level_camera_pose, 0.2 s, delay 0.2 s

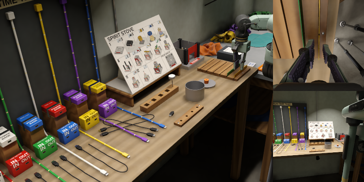R 504 778 1591, 0 100 0, 76 0 -65, 20. Base. Camera 1703, -4 49 87, 100 8 0
R626695648500600500576500435020 B500500500

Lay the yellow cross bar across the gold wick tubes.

R626701647500600499576500435000
